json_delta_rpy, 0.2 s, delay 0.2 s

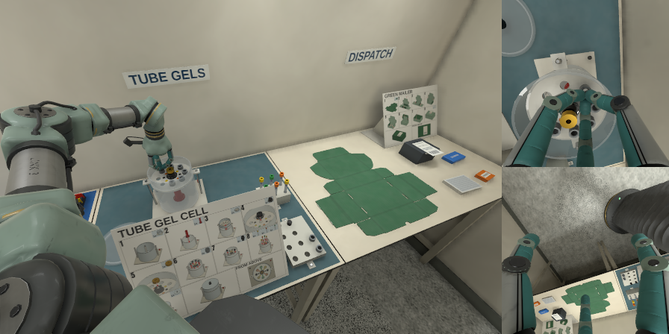R 308 -460 1345, 0 0 -100, 0 100 0, 142, tips 0 -82 147, 71 41 147, -71 41 147. L 423 671 1037, -2 21 -98, 27 94 20, 2, tips 0 8 147, 7 -4 147, -9 -5 147. Base. Head 33 40. Camera 96 47 1549, 64 41 -65, 54 -84 0

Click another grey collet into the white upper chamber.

{"right": {"position": {"x": -0.3, "y": -0.4, "z": 0.0}}, "left": {"position": {"x": -0.4, "y": -0.1, "z": -11.1}, "rotation": {"roll": -1.4, "pitch": -0.1, "yaw": 0.0}, "grip": 0.00, "thumb": {"thumb_x": 0.0, "thumb_y": -2.9, "thumb_z": -2.0}, "index": {"index_x": -4.3, "index_y": 1.9, "index_z": -3.0}, "middle": {"middle_x": 2.5, "middle_y": 0.7, "middle_z": -2.2}}}
